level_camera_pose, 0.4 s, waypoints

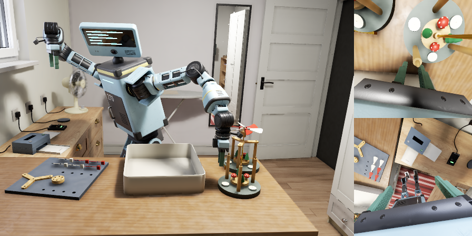R -711 176 1696, 0 100 0, -58 0 82, 110. L 229 559 1264, 1 100 0, -1 0 -100, 29. Base. Camera 666, 1 27 96, 100 -3 0
R322544674500600500442500582110 L557640566501600500499500400029 B500500500

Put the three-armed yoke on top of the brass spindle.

L537630565501600499474500404039
